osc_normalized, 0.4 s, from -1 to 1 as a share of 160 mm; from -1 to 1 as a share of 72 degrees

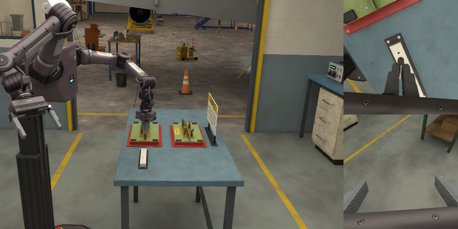R 227 -673 444, 59 -54 -60, -67 -74 1, 110. L 498 133 141, 0 0 -100, 91 -42 0, 5. Base. Camera 653 -1698 853, 0 95 -31, 100 2 3

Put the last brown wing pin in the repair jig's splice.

[0.000, 0.000, 0.000, 0.000, 0.000, 0.000, -1.00, -0.001, 0.264, 0.015, -0.001, -0.001, 0.227, 0.99, 0.000, 0.000, 0.000]
